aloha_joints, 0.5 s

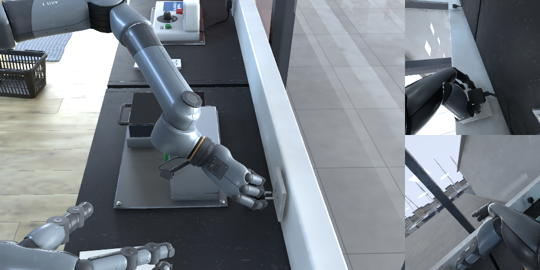R joints -49 68 59 123 -74 30 -119, 467 -362 376, 61 74 -30, 77 -64 1, 96, tips 17 -13 122, 29 106 124, 6 107 125, -18 107 121. L joints 85 44 -91 91 -158 38 -156, 686 7 89, 76 27 -59, -37 93 -7, 17, tips 17 -25 123, 26 -71 125, 6 -45 64, -14 -43 57. Torso joints 701. Camera 543 -705 758, 3 81 -59, 100 -3 1
[1.490, 0.774, -1.585, 1.593, -2.752, 0.663, -2.723, 0.17, 0.017, -0.025, 0.123, 0.026, -0.071, 0.125, 0.006, -0.045, 0.064, -0.014, -0.043, 0.057, -0.851, 1.193, 1.031, 2.142, -1.283, 0.528, -2.071, 1.00, 0.017, -0.013, 0.122, 0.029, 0.106, 0.124, 0.006, 0.107, 0.125, -0.018, 0.107, 0.121, 0.701]

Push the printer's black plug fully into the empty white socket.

[1.561, 0.749, -1.665, 1.565, -2.747, 0.650, -2.715, 0.02, 0.024, -0.066, 0.104, 0.023, -0.027, 0.102, 0.006, -0.045, 0.064, -0.013, -0.043, 0.057, -0.852, 1.198, 1.044, 2.139, -1.281, 0.536, -2.063, 1.00, 0.017, -0.013, 0.122, 0.029, 0.106, 0.124, 0.006, 0.107, 0.125, -0.018, 0.107, 0.121, 0.697]
